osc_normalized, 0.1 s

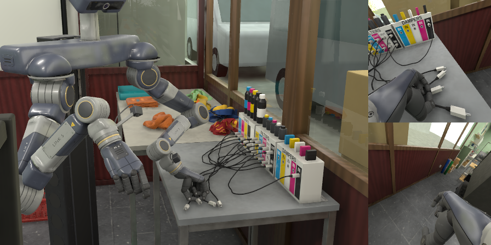R 447 -269 234, 11 24 -97, 91 -42 0, 36, tips 15 12 111, 15 82 113, 7 44 74, -10 40 66, -21 39 60. L 349 169 -4, 31 -21 -93, -58 -81 0, 0, tips 17 -39 105, 19 -53 106, 7 -44 69, -10 -40 61, -21 -40 55. Base. Camera 1071 -1014 692, -53 80 -28, 83 55 0

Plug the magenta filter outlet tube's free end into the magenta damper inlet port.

[0.000, 0.000, 0.000, 0.000, 0.000, 0.000, 0.25, 0.000, 0.000, 0.000, 0.000, 0.000, 0.000, 0.000, 0.000, 0.000, 0.000, 0.000, 0.000, 0.000, 0.000, 0.000, 0.012, 0.010, 0.056, -0.009, 0.000, 0.007, 0.99, 0.000, 0.000, 0.000, 0.000, 0.000, 0.000, 0.000, 0.000, 0.000, 0.000, 0.000, 0.000, 0.000, 0.000, 0.000, 0.000, 0.000, 0.000]
